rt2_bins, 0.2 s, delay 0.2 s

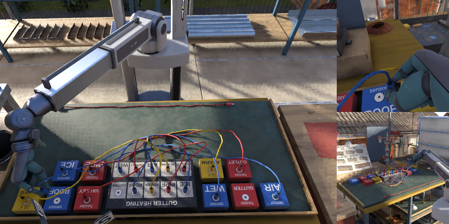R 871 -348 112, 31 54 -78, 84 -54 -4, 0, tips 15 42 121, 16 65 123, 7 32 69, -8 29 63, -17 31 56. Base. Camera 1197 34 849, -64 4 -77, 6 100 0

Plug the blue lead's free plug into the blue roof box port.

0 132 135 121 127 126 128 255 128 128 128 128 128 128 128 128 128 128 128 128 128 128 128 128 128 128
